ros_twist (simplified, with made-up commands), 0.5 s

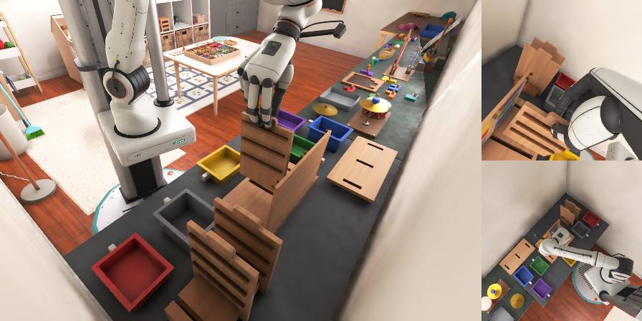R 535 217 290, 7 -2 -100, 27 -96 3, 6, tips 22 54 176, 34 81 177, 9 81 177, -14 61 80, -31 59 72. Base. Camera 937 -184 632, -59 47 -66, 58 81 6

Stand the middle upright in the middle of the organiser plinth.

twist: {linear: {x: 0.017, y: 0.020, z: -0.021}, angular: {x: 0.00, y: 0.00, z: 0.00}}
gripper: {position: 0.000}
thumb: {thumb_x: 0.000, thumb_y: 0.000, thumb_z: 0.000}
index: {index_x: 0.000, index_y: 0.000, index_z: 0.000}
middle: {middle_x: 0.000, middle_y: 0.000, middle_z: 0.000}
ring: {ring_x: 0.000, ring_y: 0.000, ring_z: 0.000}
little: {little_x: 0.000, little_y: 0.000, little_z: 0.000}
cmd_vel: {linear: {x: 0.000, y: 0.000}, angular: {z: 0.000}}
